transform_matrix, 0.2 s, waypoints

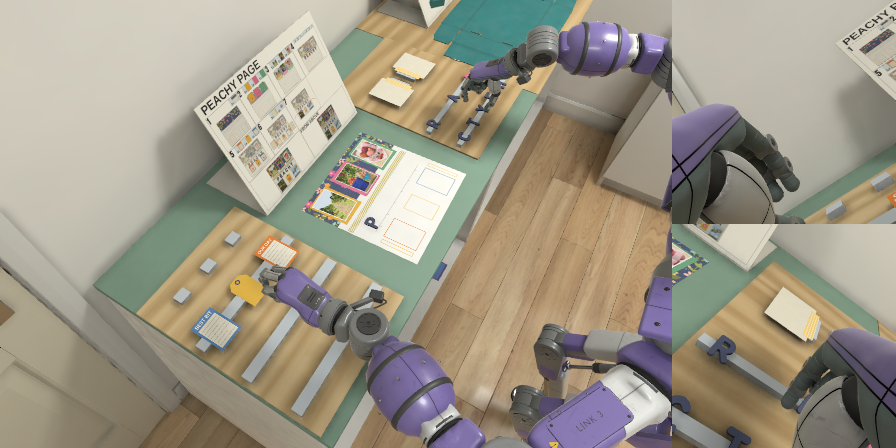R 580 -379 75, -2 1 -100, 100 -1 -2, 29, tips 15 17 125, 15 77 125, 7 43 74, -10 40 66. L 695 357 105, 71 1 -70, -70 -1 -71, 20, tips 15 -30 125, 24 -65 125, 6 -65 125, -10 -40 66. Base. Camera 364 666 947, 30 -48 -82, -85 -53 0
right matrix: 0.006 1.000 -0.015 0.580 1.000 -0.006 0.008 -0.379 0.008 -0.015 -1.000 0.075; gripper: 0.029; thumb: 0.015 0.017 0.125; index: 0.015 0.077 0.125; middle: 0.007 0.043 0.074; ring: -0.010 0.040 0.066
left matrix: 0.010 -0.704 0.710 0.695 -1.000 -0.007 0.007 0.357 0.000 -0.710 -0.704 0.105; gripper: 0.020; thumb: 0.015 -0.030 0.125; index: 0.024 -0.065 0.125; middle: 0.006 -0.065 0.125; ring: -0.010 -0.040 0.066
base: 0.000 0.000 0.000

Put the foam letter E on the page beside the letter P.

right matrix: 0.006 1.000 -0.003 0.575 1.000 -0.006 0.005 -0.435 0.005 -0.003 -1.000 0.070; gripper: 0.028; ring: -0.010 0.040 0.065
left matrix: 0.010 -0.705 0.709 0.695 -1.000 -0.007 0.007 0.357 0.000 -0.709 -0.705 0.104; thumb: 0.015 -0.029 0.125
